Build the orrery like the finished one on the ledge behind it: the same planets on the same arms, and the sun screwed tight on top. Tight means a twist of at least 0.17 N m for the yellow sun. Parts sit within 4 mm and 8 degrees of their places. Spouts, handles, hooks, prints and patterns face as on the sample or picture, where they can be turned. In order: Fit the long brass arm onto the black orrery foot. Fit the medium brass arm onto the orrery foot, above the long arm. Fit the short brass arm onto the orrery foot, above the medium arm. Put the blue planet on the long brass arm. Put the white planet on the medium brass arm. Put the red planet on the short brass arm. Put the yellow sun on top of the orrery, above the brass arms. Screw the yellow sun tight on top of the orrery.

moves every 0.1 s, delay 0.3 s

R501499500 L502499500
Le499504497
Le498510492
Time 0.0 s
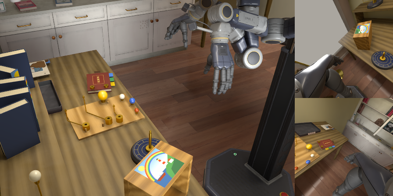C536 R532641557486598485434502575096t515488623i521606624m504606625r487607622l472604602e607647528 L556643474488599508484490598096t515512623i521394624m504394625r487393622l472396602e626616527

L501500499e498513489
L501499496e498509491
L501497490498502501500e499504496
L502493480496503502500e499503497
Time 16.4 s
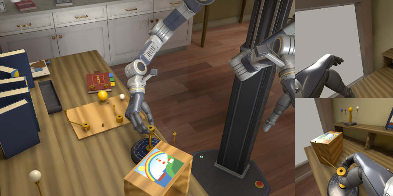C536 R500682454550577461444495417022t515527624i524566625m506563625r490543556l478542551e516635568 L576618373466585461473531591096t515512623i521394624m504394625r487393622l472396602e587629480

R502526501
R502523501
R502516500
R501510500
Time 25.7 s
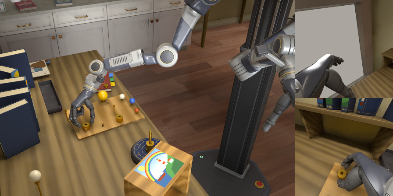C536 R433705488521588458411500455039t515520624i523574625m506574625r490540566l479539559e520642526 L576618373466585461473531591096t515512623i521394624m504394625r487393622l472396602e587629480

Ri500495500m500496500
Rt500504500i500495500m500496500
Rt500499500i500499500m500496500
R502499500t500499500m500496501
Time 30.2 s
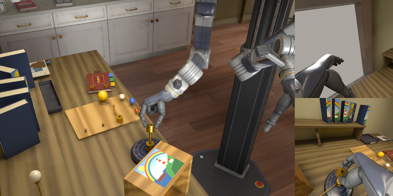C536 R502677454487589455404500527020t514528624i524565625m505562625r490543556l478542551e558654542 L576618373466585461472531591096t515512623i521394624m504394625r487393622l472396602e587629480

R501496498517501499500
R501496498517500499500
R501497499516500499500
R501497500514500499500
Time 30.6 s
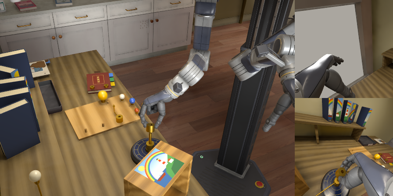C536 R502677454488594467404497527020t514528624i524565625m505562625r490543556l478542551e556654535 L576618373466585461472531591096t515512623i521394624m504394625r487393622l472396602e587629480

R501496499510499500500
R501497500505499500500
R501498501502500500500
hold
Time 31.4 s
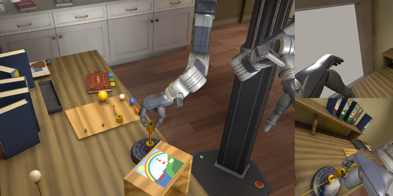C536 R502676454490599496404491525020t514528624i524565625m505562625r490543556l478542551e553652522 L576618373466585461472531591096t515512623i521394624m504394625r487393622l472396602e587629480

R501502501
R501505501
R501507501
R501508500
R501509500
R501509501
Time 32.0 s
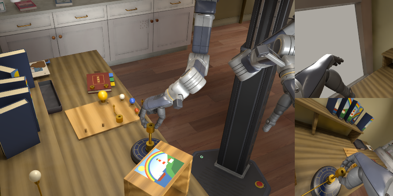C536 R502678454490599496404491525020t514528624i524565625m505562625r490543556l478542551e553652522 L576618373466585461472531591096t515512623i521394624m504394625r487393622l472396602e587629480

R501514501t505522493i498484495m501495498
R501519501
R501521501
R501519500
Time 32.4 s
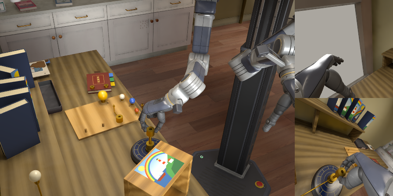C536 R502684454490599496404491525021t515528624i524565626m506562625r490543556l478542551e554652524 L576618373466585461472531591096t515512623i521394624m504394625r487393622l472396602e587629480

R501514500
R501508500
R501503501
hold
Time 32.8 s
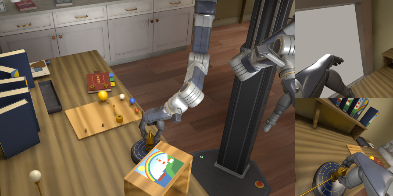C536 R502692454490599496404491525021t515528624i524565626m507562625r490543556l478542551e554652525 L576618373466585461472531591096t515512623i521394624m504394625r487393622l472396602e587629480

hold
R501500500t503517495i498487496m500496498
R501499500t501506499i499496499m500499500
Rt500499500i500501500m500501500
Rt500498500i500502500m500502500
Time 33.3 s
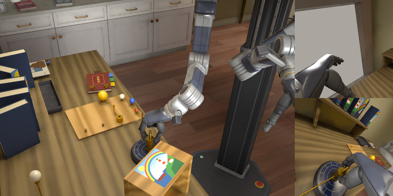C536 R502694454490599495404491525021t515528624i524565626m507562625r490543556l478542551e554653526 L576618373466585461472531591096t515512623i521394624m504394625r487393622l472396602e587629480

Rt500497500i500503500m500503500
R500497501t500496500i500504500m500504500
R500490501500499500500t500492500i499508500m500511500r500498504l500498504
R500482502499497501500t500498500i499503499m500505500l500499503
R498473507496487504500t500496500i499504499m500506500r500498507l501498506
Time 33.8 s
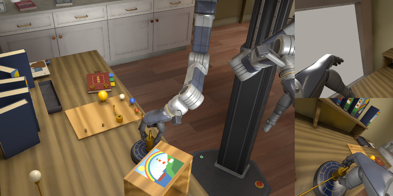C536 R502694454490599496404491525027t515525624i525568626m507566625r490543556l478542551e554653525 L576618373466585461472531591096t515512623i521394624m504394625r487393622l472396602e587629480

R493466514492478505500r500499504l500500503
R486467524491474504500r500500504l500500503
R479471532491473503500r500500502l500500502
R475478537492475500500r500500502
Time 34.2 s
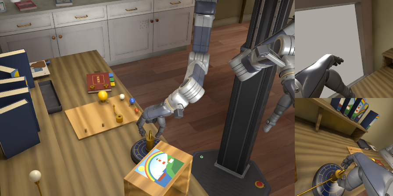C536 R501687454488599492402489516038t515520624i524573625m507573625r490541560l478540555e555653530 L576618373466585461472531591096t515512623i521394624m504394625r487393622l472396602e587629480

R473485539493477498500r500500502
R472490538494478498500l501500501
R472493538495479497500
R472497538495479496500
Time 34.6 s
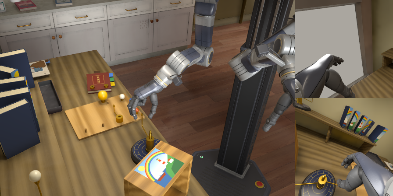C536 R493674467492596475403487480042t515518624i523576625m507575625r490541564l478540558e562654549 L576618374466585461473531591096t515512623i521394624m504394625r487393622l472396602e587629480

R471505539495477496500r500499500l500499501
R470512539496474495500
R473523534498472494500
R478533526500471493500
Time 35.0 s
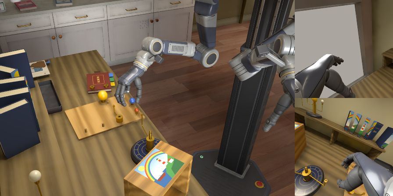C536 R481671483506594467413489452042t515518624i523576625m507575625r490541566l479540559e565654546 L576618373466585461472531591096t515512623i521394624m504394625r487393622l472396602e587629480

R486538516502473493500
R493536508503476494500
R499528504503483496500
R502518501502491498500
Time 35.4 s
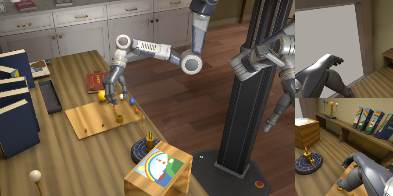C536 R469682498528591470438493422042t515518624i523576625m507575625r490540566l479539560e543652528 L576618373466585461473531591096t515512623i521394624m504394625r487393622l472396602e587629480

R502509500
hold
hold
hold
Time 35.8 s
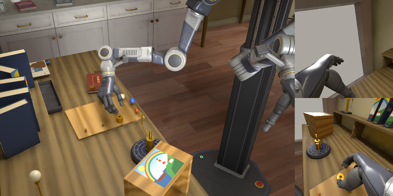C536 R468694501541589481460499408042t515518624i523576625m507575625r490540566l479539560e529647526 L576618374466585461473531591096t515512623i521394624m504394625r487393622l472396602e587629480

hold
R502499500
hold
hold
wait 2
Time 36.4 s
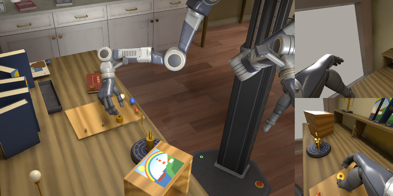C536 R468695501541589482460500408042t515518624i523576625m507575625r490540566l479539560e529647526 L576618373466585461473531591096t515512623i521394624m504394625r487393622l472396602e587629480

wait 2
R502507499
R502515499
R501521500
R501523500t500504500i500497500m500496500
R501519500t500505500i500496500m500495500
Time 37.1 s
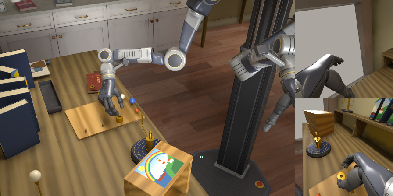C536 R468697501541589482460500408042t515518624i523576625m507575625r490540566l479539560e529647526 L576618373466585461473531591096t515512623i521394624m504394625r487393622l472396602e587629480

R501512501m500495500
R501506501t500504500i500496500m500495500
R502501500t500503500i500496500m500495500
Rt500503500i500496500m500495500
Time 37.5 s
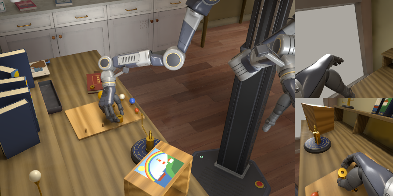C536 R468707501541589482460499408034t515522624i523572625m507571625r490540566l479539560e528647527 L576618373466585461473531591096t515512623i521394624m504394625r487393622l472396602e587629480

Rt500504500i500496500m500495500
Rt500501500i500496500m499500500
Rt500499500i500496500m500501499
Ri500499500
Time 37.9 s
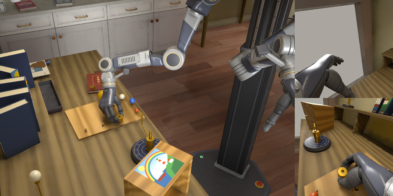C536 R468707501541589482460500408027t515525624i523567625m507566626r490540566l479539560e528647527 L576618373466585461472531591096t515512623i521394624m504394625r487393622l472396602e587629480

Rt501510498i500498499m500494498r500500499l500500499
Rt502518496i499494498m499490498r500500497l501500497
Rt501512498i499496499m500494499
R501498500t501514497i499494499m500493498r500500497l501501497
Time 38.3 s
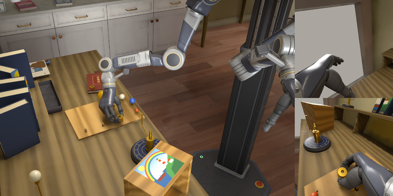C536 R468707501541589482460500408026t515525624i524565625m506566625r490540566l479539560e528647527 L576618373466585461473531591096t515512623i521394624m504394625r487393622l472396602e587629480

R501492500t501517495i499493498m500491497r500500497l501501497
R501483500500501500500r500500497
R501471500500510500500t502519494i499492497m499490495r500500497l500500498
R502461500500519500500t502520494i499491497m499488495r500500497l500500498
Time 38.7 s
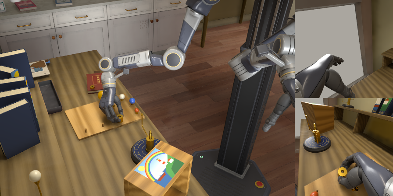C536 R468706501541589482460500408023t515527624i523565625m506565625r490540562l479540556e528647527 L576618373466585461473531591096t515512623i521394624m504394625r487393622l472396602e587629480

R506456499500526500500t502522493i499490497l500500498
R508455496500530500500t502523493m500488495r500501498l500501498
R510457492500531500500
R513459487500531500500
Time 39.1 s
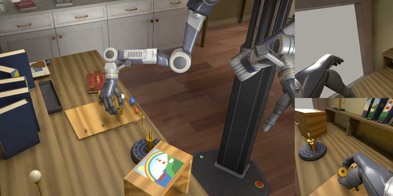C536 R468694500537589474443500418022t515527624i523564625m506565625r491540559l479540553e535649527 L576618373466585461473531591096t515512623i521394624m504394625r487393622l472396602e587629480

R518464480500531500500r499501499l500501499
R522470475500531500500
R524479471499530500500
R525487470498528500500r500502499
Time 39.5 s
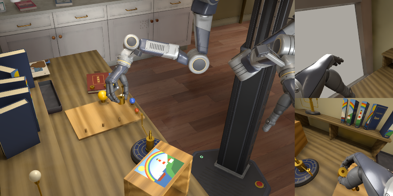C536 R473675494519590461410500457022t515527624i524564625m506565625r490541557l479541552e559654538 L576618373466585461472531591096t515512623i521394624m504394625r487393622l472396602e587629480

R525494469499528500500
R524499469499528500500
R525502469499529500500
R526504467500530500500
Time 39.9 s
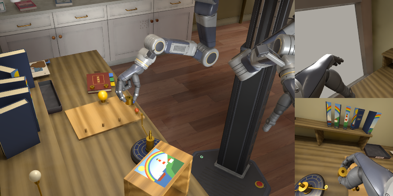C536 R483669480500590456400500499022t515527624i524564625m506565625r490543556l478541551e565653551 L576618373466585461472531591096t515512623i521394624m504394625r487393622l472396602e587629480

R527504465500531500500
R527505465499532500500
R525506468499530500500
R521507474500525500500
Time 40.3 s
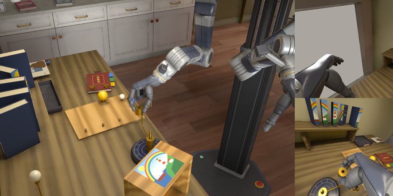C536 R494671465481590460409500542022t515527624i524564625m506565625r490543556l478541551e558654542 L576618373466585461472531591096t515512623i521394624m504394625r487393622l472396602e587629480

R515508482500518500500
R508508492500510500500
R502506499
R500503501500501499500
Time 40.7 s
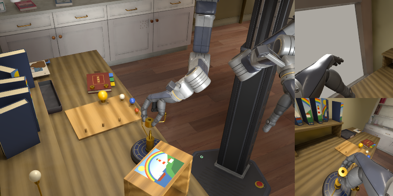C536 R502675454467589469431499572022t515527624i524564625m506565625r490543556l478541551e555652523 L576618373466585461472531591096t515512623i521394624m504394625r487393622l472396602e587629480

hold
Rm499487494
hold
R501498501
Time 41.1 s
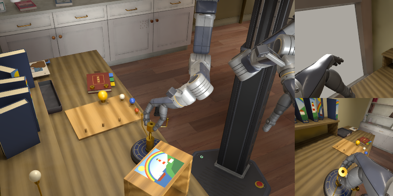C536 R502677453466590471434499575022t515527624i524564625m506565625r490543556l478541551e555652521 L576618373466585461473531591096t515512623i521394624m504394625r487393622l472396602e587629480

hold
hold
hold
hold
R500501500502500498500
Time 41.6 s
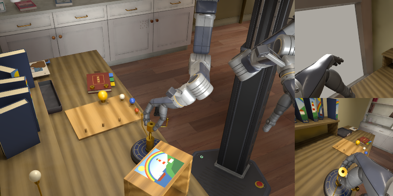C536 R502677453466590471434500575022t515527624i524564625m506564625r490543556l478541551e555652521 L576618373466585461472531591096t515512623i521394624m504394625r487393622l472396602e587629480

R499504500503500496500
R499507500502500497500
R500509501
R500508501
R501509501
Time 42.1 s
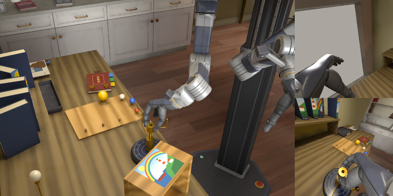C536 R502679453470591473434500575022t515527624i524564625m506564625r490543556l478541551e554651520 L576618373466585461472531591096t515512623i521394624m504394625r487393622l472396602e587629480

R501512501
R501514501
R501513501
R501509501
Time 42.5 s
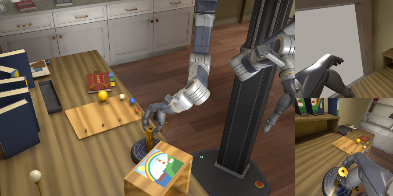C536 R502685453470592474434500575022t515527624i524564625m506564625r490543556l478541551e554651521 L576618373466585461472531591096t515512623i521394624m504394625r487393622l472396602e587629480

hold
hold
Rt502518495i499493498m500490496
Rt500506499i500498500m500497499
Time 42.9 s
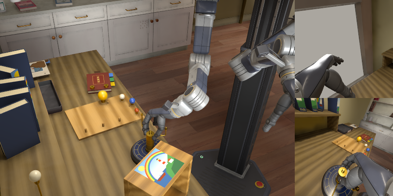C536 R502689453470592474434500575022t515527624i524564625m506564625r490543556l478541551e554652521 L576618373466585461472531591096t515512623i521394624m504394625r487393622l472396602e587629480

R501498500t500499500i500501500m500501500
Rt500498500i500502500m500502500
Rt500497500i500503500m500503500
R501497501t500496500i500504500m500503500
R501491501501499500500t500494500i500507500m500507500r500498504l500500503
R500483502502497502500r500499504l500499503
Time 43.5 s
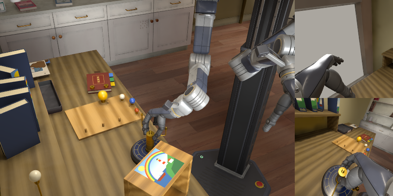C536 R502689453470592474434500575027t515525625i524566625m506567625r490543556l478541551e554652521 L576618373466585461472531591096t515512623i521394624m504394625r487393622l472396602e587629480

R499475507504491506500i500504500r500498507l501498506
R497471516508485510500m501502500l500499503
R494474530509481511500r500500504l500500503
R491481542509479509500r500500502l500500502
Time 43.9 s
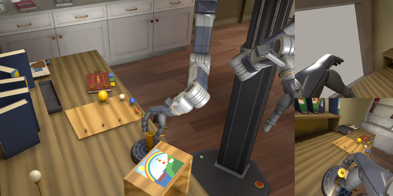C536 R502683453469591474431497572039t515519624i524573625m506574625r490541559l478541554e555652523 L576618373466585461472531591096t515512623i521394624m504394625r487393622l472396602e587629480

R487489551509479504500r500500502
R485495554510479500500
R485499555511480498500r500500501l500500501
R486503555511481498500e521485554
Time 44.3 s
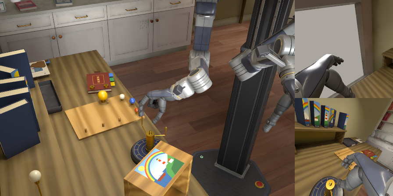C536 R499674465464590476416480551041t515518624i524574625m507575625r490541564l478540558e557654538 L576618373466585461473531591096t515512623i521394624m504394625r487393622l472396602e587629480

R486506554511481499500e521480552
R486508554511480500500l501499501e521477548
R487511554511480501500e519474545
R488513552511480501500e511471543
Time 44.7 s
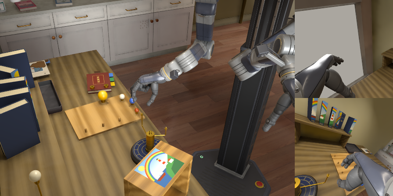C536 R493674489473594481405477520041t515518624i524574625m507575625r490540566l478540559e566650563 L576618373466585461473531591096t515512623i521394624m504394625r487393622l472396602e587629480

R489515545512481501500e499472539
R490517538514482500500e487474535
R492519530519483499500e474480527
R494521523524483498500
